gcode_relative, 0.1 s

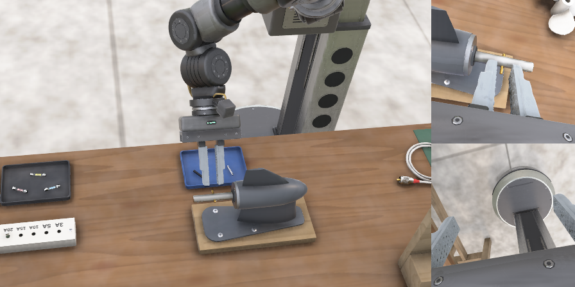R 450 83 311, 0 0 -100, 0 -100 0, 110. L 355 635 142, 0 72 -69, 100 -1 0, 16. Camera 542 1320 1070, -17 -63 -76, -98 17 8

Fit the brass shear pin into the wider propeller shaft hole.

T2 G91 G1 X0.0 Y-9.7 Z10.7
